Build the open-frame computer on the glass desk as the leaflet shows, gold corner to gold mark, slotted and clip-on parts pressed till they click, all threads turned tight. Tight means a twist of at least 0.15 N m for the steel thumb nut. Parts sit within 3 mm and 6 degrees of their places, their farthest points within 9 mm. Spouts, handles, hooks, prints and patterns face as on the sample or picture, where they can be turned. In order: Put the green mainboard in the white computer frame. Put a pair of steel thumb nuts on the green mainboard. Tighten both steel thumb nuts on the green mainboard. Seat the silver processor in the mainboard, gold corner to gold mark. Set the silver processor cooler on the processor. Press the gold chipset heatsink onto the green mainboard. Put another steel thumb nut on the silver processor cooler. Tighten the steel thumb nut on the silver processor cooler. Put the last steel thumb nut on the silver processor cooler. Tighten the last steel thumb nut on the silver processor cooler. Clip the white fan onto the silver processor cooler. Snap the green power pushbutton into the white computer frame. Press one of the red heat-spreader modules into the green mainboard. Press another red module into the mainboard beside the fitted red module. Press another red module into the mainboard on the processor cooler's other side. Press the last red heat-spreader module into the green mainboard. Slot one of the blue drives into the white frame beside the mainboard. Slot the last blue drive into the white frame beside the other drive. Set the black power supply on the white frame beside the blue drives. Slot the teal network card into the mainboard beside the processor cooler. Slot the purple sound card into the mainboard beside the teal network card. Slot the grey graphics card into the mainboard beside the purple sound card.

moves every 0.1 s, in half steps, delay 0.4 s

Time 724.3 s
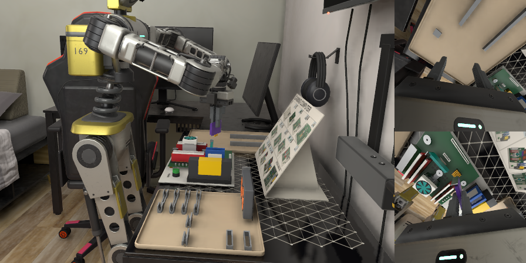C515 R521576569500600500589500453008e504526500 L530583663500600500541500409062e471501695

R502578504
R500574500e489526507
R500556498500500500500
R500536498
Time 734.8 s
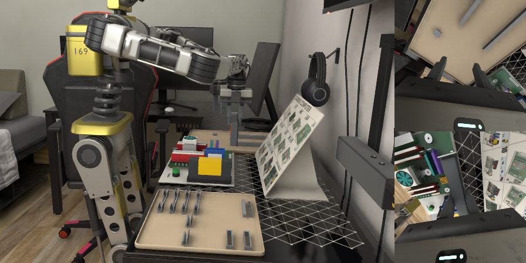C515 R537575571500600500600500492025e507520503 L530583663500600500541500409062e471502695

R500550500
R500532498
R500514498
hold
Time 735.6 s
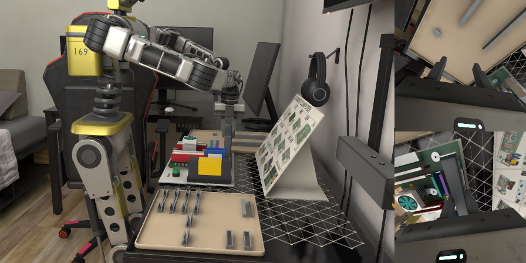C515 R534591582500600500600500492025e506527516 L530583663500600500541500409062e471502695

R500512500
R500512500
R500508500
R500506500
R500506498500502498500
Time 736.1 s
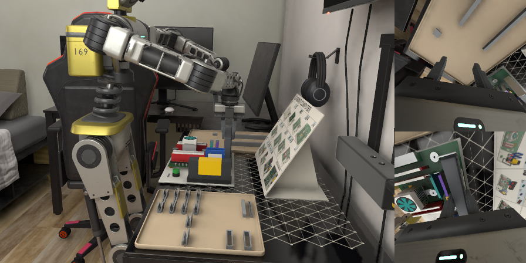C515 R534592582500600500600500491025e505528516 L530583663500600500541500409062e471502695

hold
R502500500
R502500500
hold
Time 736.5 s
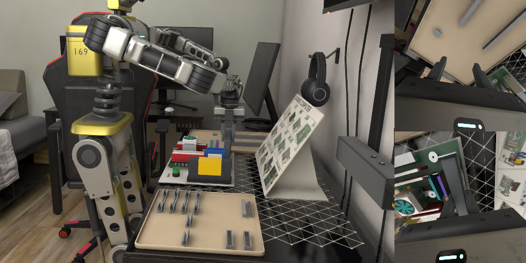C515 R534595582500600500600500491025e505529517 L530583663500600500541500409062e471502695

hold
R502504498
R502510498
R502520498
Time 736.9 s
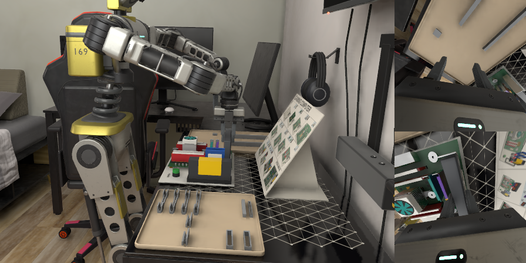C515 R534595582500600500600500491025e505529517 L530583663500600500541500409062e471502695

R502530498
R502536498
R502540498
hold
R502540498
hold
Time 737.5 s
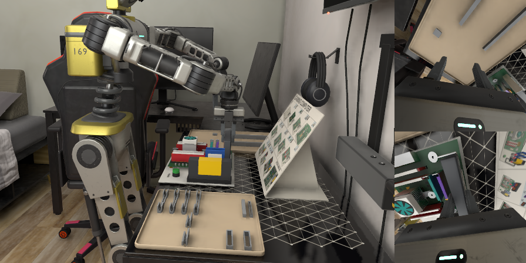C515 R534595582500600500600500491025e505529517 L529582662500600500541500409062e471502695

hold
R502528500
R502518500
R502508500
R502498500
R502496500e502492498
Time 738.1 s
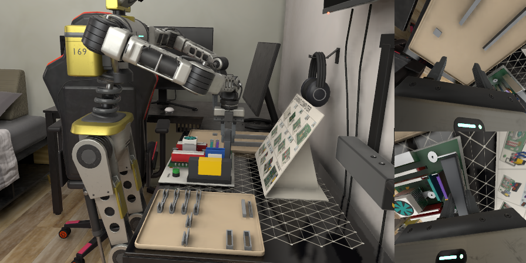C515 R534595582500600500600500491025e504529517 L529583662500600500541500409062e471502695

Re502490498
hold
hold
R502498500
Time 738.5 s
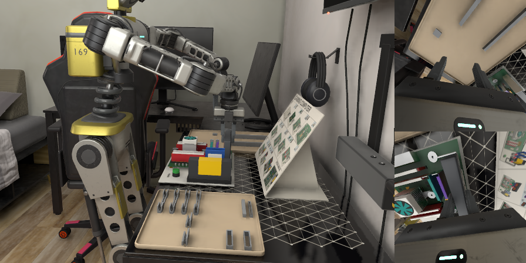C515 R534595582500600500600500491025e505529516 L530583663500600500541500409062e471502695

R502500500500502500510
R502500500500502500508
R500500500
R498488500
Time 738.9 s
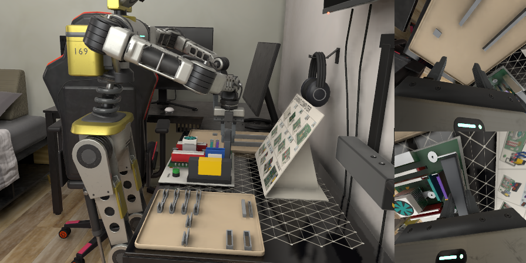C515 R534595582500600500600500491025e505528516 L530583663500600500541500409062e471502695

R498470500
R500444500
R500426498
R493424483
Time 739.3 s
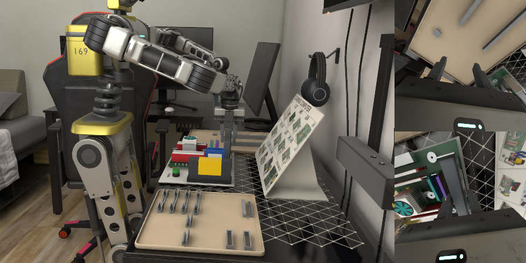C515 R534595581500600500599500490033e505528517 L530583663500600500541500409062e471502695

R485438463
R473464432
R464490407e485494399
R458504391
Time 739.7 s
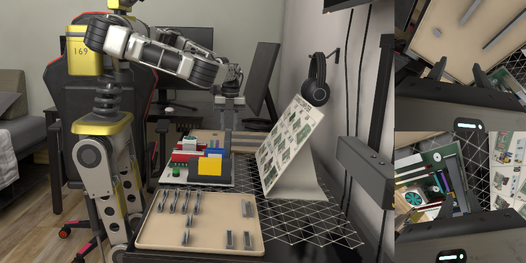C515 R534582581501600500599499490033e507524515 L530583663500600500541500409062e471502695

R454508386
R452512384
R454512382
R454512382
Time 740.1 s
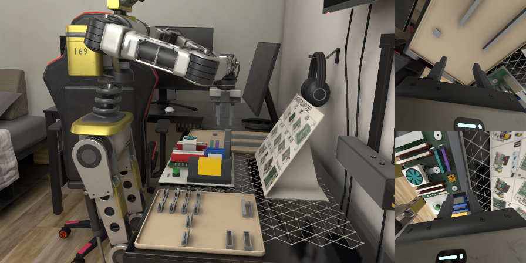C515 R528575565501600500599499490033e506520499 L530583662500600500541500409062e471502695

R454512384
R452510384
R452510384e402470415
R454510384
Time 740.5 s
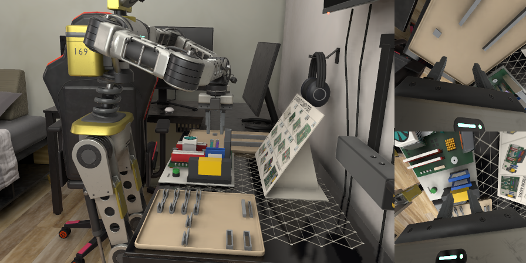C515 R518577540501600500599499490033e495520475 L530583663500600500541500409062e471502695

R454510384
R454510384
R456508385
R456508389
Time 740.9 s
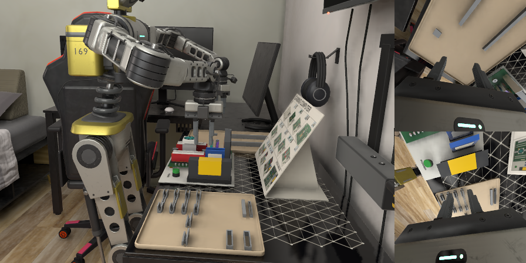C515 R508579515501600500599499490033e476517454 L530583662500600500541500409062e471502695

R459508395
R470506420
R481504451
R492502477
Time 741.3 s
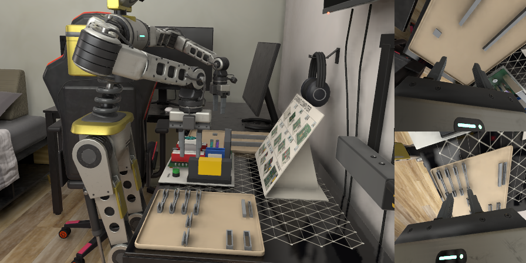C515 R498581490501600500599500490033e451509442 L530583662500600500541500409062e471502695

hold
hold
R500500500
hold
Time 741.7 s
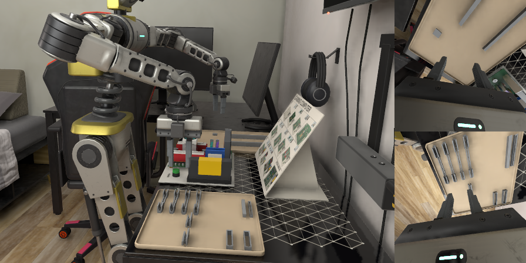C515 R493583475500600500599500490033e435502440 L530583663500600500541500409062e471501695

hold
hold
hold
hold
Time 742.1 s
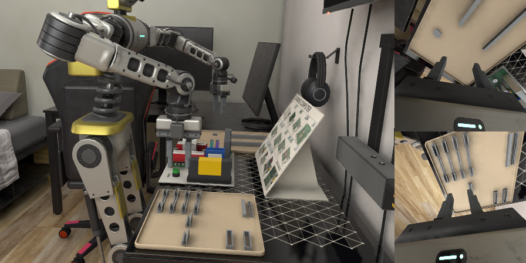C515 R493583475500600500599500490033e435502440 L530583663500600500541500409062e471501695

hold
hold
hold
hold
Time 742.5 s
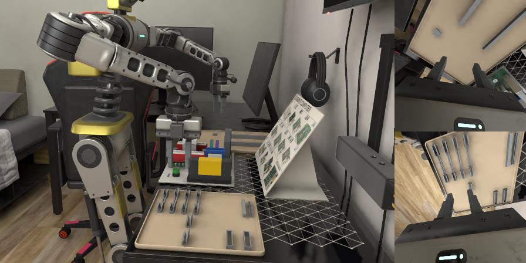C515 R492583475500600500599500490033e435502440 L530583663500600500541500409062e471501695

done
